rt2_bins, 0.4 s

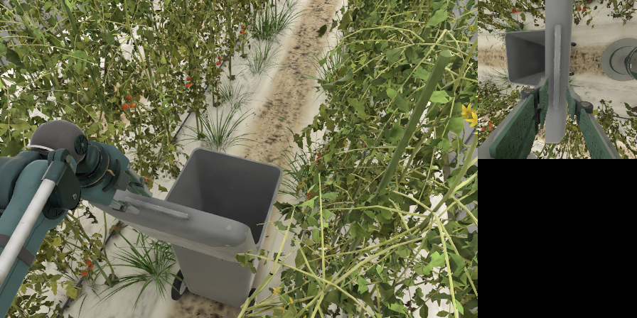R 441 52 1405, 34 -4 -94, -94 -1 -34, 36. Camera 44 -341 2098, 65 20 -74, 31 -95 1

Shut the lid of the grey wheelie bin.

0 137 126 106 127 127 126 217
